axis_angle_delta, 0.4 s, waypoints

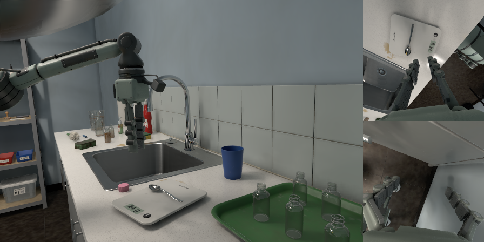R 326 -269 383, 25 -10 -96, 12 -98 13, 116. L 527 252 1087, -1 0 -100, -72 -69 1, 26. Camera 327 -370 1236, 47 87 -15, 88 -48 -5

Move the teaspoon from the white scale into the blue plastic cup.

right position: 0.0 0.0 0.0
left position: 8.0 -3.7 -10.9; rotation: -0.01 -0.01 -1.00 27.8
